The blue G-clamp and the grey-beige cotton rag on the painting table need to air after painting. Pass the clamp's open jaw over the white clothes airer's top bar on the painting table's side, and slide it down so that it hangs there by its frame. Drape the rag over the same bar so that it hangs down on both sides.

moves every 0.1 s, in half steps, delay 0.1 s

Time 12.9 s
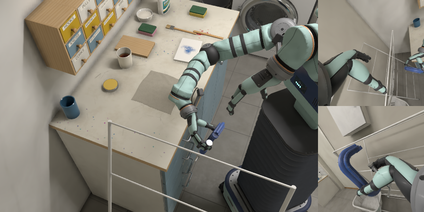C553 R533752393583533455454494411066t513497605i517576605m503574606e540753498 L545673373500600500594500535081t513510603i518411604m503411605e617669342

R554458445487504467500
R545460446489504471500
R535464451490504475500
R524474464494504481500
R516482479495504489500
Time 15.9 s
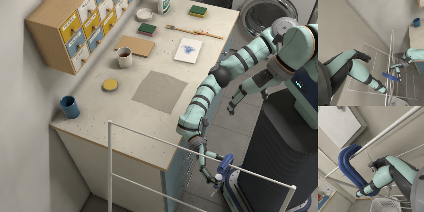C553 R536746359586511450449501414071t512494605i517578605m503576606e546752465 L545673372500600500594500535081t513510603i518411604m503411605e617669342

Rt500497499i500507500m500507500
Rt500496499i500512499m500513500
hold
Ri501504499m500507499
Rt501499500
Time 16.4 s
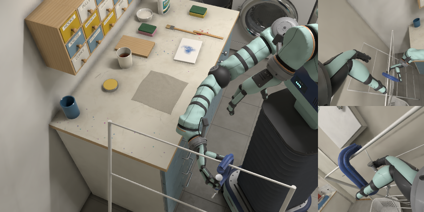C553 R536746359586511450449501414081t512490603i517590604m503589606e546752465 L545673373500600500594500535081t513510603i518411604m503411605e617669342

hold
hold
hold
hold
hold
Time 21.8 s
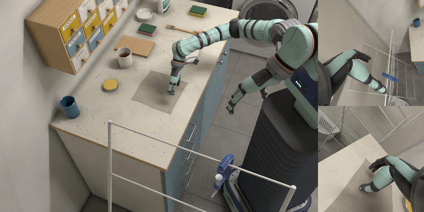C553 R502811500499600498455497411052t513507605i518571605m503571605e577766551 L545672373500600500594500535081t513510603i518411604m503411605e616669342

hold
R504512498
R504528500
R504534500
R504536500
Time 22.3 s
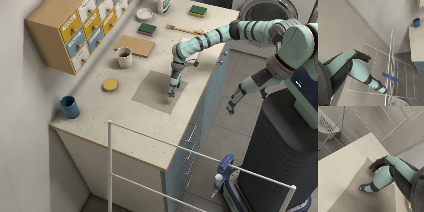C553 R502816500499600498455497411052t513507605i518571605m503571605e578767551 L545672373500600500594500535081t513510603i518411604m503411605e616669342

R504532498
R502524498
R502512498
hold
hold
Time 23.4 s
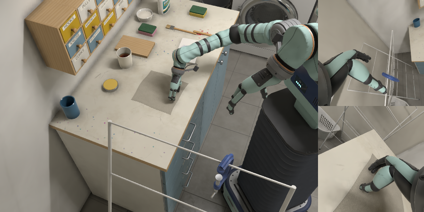C553 R502823500499600498455498411045t513509605i518566605m503566605e578771548 L545672373500600500594500535081t513510603i518411604m503411605e616669342

Rt500505500i500495500m500495500
Rt500505500i500495500m500495500
Rt500505500i500495500m500495500
Rt500505500i500495500m500495500
Rt500505500i500495500m500495500
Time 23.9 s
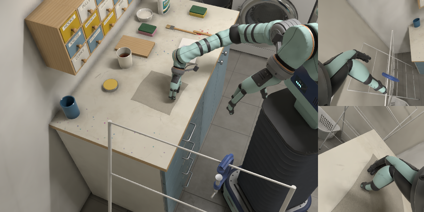C553 R502823500499600498455498411032t513514605i518558605m503558605e578771548 L545672373500600500594500535081t513510603i518411604m503411605e616669342

Rt500505500i500495500m500495500
Rt500506500i500495500m500495500
Rt500506500i500494500m500495500
Rt500506500i500495500m500495500
Rt500506500
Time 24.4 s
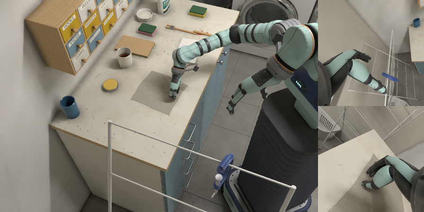C553 R502823500499600498455498411018t512520605i518550606m503550605e578771548 L545672373500600500594500535081t513510603i518411604m503411605e616669342

Rt500507500
Rt500507500
Rt500507500
Rt501507498i500496499m500498499
Rt502516494i499488496m500493498
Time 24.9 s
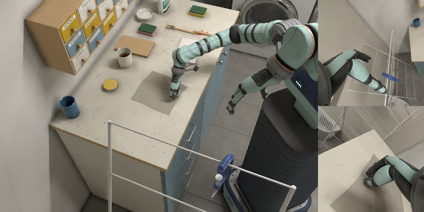C553 R502823500499600498455498411008t512527605i518548606m504547605e578771548 L545672373500600500594500535081t513510603i518411604m503411605e616669342

Rt503521491i499485494m500491497
Rt502514495i499490496m500494498
Rt501510496i500492497m500498499
R504494500t501507498i500494498
R502482500t501505499i500495499m500499500
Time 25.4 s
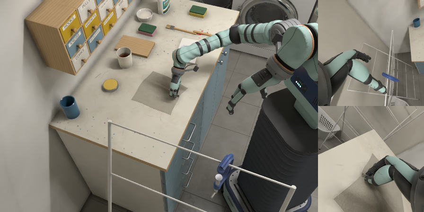C553 R502823500499600498455497411000t513533603i517544605m503542604e579771548 L545672373500600500594500535081t513510603i518411604m503411605e616669342

R500470500t500503499i500496499m501500500e498494504
R500466500t500502499i500497499
R500470500t500502499
R502480498t500502500m500500501
Rt500501500i500499500
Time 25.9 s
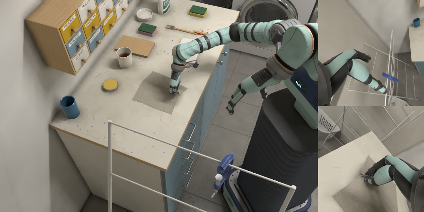C553 R502817500499600498455497411000t513531604i518543605m504543604e578769550 L545672373500600500594500535081t513510603i518411604m503411605e616669343

hold
hold
Rt500501500
R502494500
R498484498t500501500
R496468498
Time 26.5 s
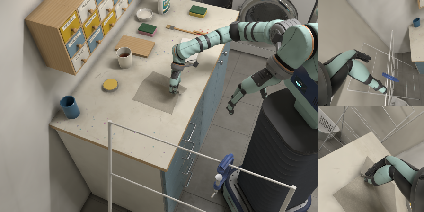C553 R501815500498600498455497411000t512531604i518543605m504543605e578768550 L545672373500600500594500535081t513510603i518411604m503411605e616669343

R492450497
R488434497
R486418495
R482406494
R480402494
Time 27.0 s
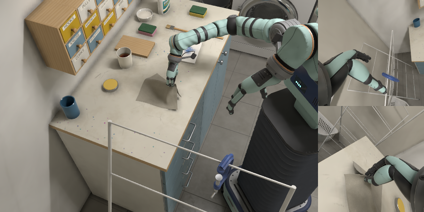C553 R498799499498600498455497411000t512531605i518543605m504543605e574761552 L545672373500600500594500535081t513510603i518411604m503411605e616669343

R482402494
R482402494
R482406494
R486418495
R488432495
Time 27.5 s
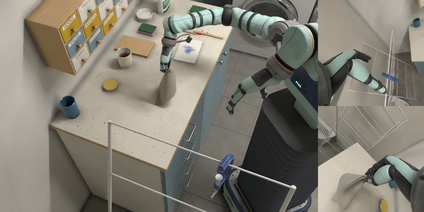C553 R492771498499600498455498411000t512531605i518543605m504543605e564744552 L545672373500600500594500535081t513510603i518411604m503411605e616669343

R492450495
R496466498
R500482500
hold
hold
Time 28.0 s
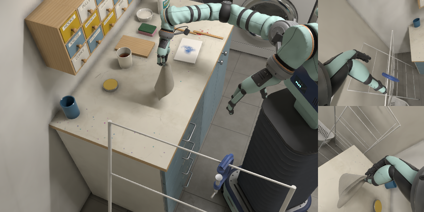C553 R490764498499600498455497411000t512531605i518543605m504543605e562740551 L545672373500600500594500535081t513510603i518411604m503411605e617669342

hold
hold
hold
hold
hold
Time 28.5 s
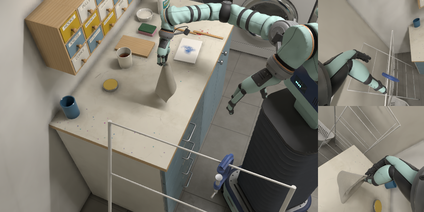C553 R490764498499600498455497411000t512531604i518543605m504543605e562740551 L545672373500600500594500535081t513510603i518411604m503411605e617669342

hold
hold
hold
hold
hold
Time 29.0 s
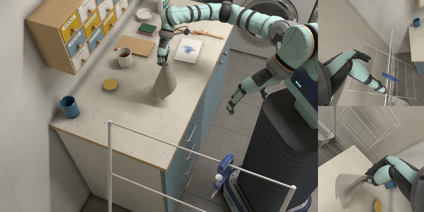C553 R490764498499600498455497411000t512531604i518543605m504543605e562740551 L545672373500600500594500535081t513510603i518411604m503411605e617669342

hold
hold
hold
hold
hold
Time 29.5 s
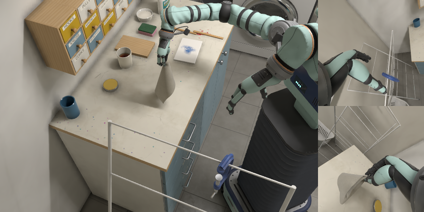C553 R490764498499600498455497411000t512531604i518543605m504543605e562740551 L545672373500600500594500535081t513510603i518411604m503411605e617669342

hold
hold
hold
hold
hold
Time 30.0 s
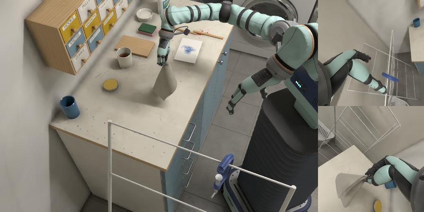C553 R490764498499600498455497411000t512531604i518543605m504543605e562740551 L545672373500600500594500535081t513510603i518411604m503411605e617669342

hold
hold
hold
hold
hold
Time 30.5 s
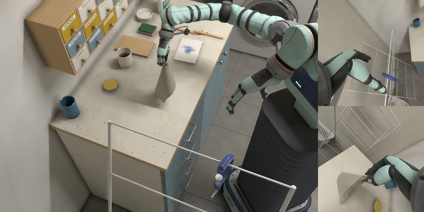C553 R490764498499600498455497411000t512531604i518543605m504543605e562740551 L545672373500600500594500535081t513510603i518411604m503411605e617669342

hold
hold
hold
hold
hold
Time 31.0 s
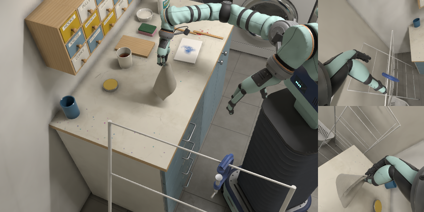C553 R490764498499600498455497411000t512531604i518543605m504543605e562740551 L545672373500600500594500535081t513510603i518411604m503411605e617669342

hold
hold
hold
hold
hold
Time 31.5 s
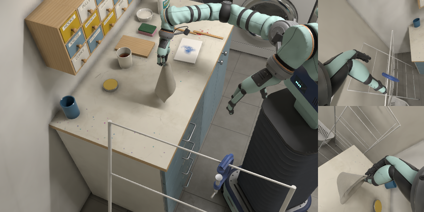C553 R490764498499600498455497411000t512531604i518543605m504543605e562740551 L545672373500600500594500535081t513510603i518411604m503411605e617669342

hold
hold
hold
hold
hold
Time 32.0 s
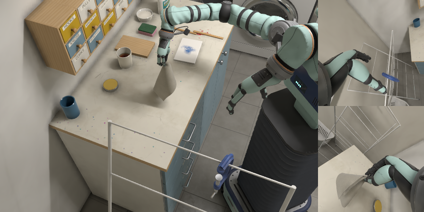C553 R490764498499600498455497411000t512531604i518543605m504543605e562740551 L545672373500600500594500535081t513510603i518411604m503411605e617669342

hold
hold
hold
hold
hold
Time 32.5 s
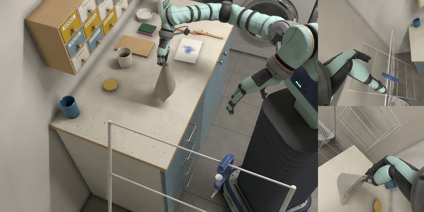C553 R490764498499600498455497411000t512531604i518543605m504543605e562740551 L545672373500600500594500535081t513510603i518411604m503411605e617669342

hold
hold
hold
hold
hold
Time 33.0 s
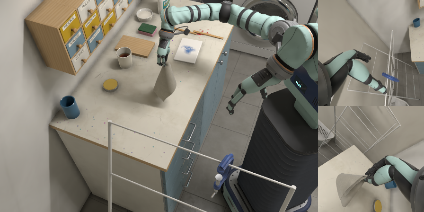C553 R490764498499600498455497411000t512531604i518543605m504543605e562740551 L545672373500600500594500535081t513510603i518411604m503411605e617669342

hold
hold
hold
hold
hold
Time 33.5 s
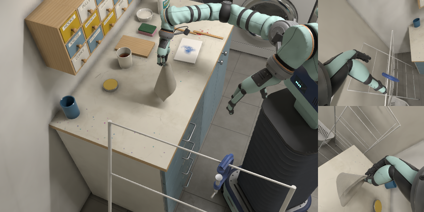C553 R490764498499600498455497411000t512531604i518543605m504543605e562740551 L545672373500600500594500535081t513510603i518411604m503411605e617669342

hold
hold
hold
hold
hold
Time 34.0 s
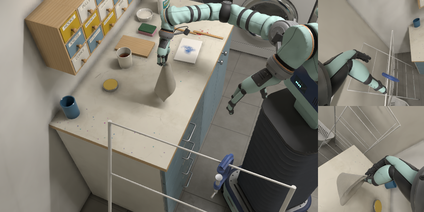C553 R490764498499600498455497411000t512531604i518543605m504543605e562740551 L545672373500600500594500535081t513510603i518411604m503411605e617669342

hold
R497486486498500502500t501502499i500498499
R493476471496502504500t501507498i500495498m500498499
R491462453491502505500t501508497i499494498m500497498
R492448439489500505500
R497432429487502507500t501508498e471498469
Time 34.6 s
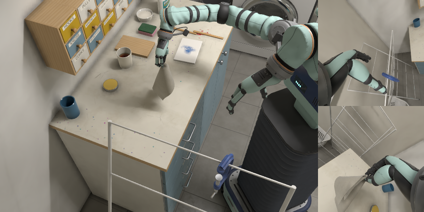C553 R488758490496600493454492412000t512532604i518543605m504541604e559740548 L545672373500600500594500535081t513510603i518411604m503411605e617669342

R503424424485502511500e475498471
R509420427483502512500
R515418427481502510500
R519418430483502510500m500499500
R519418430483502510500
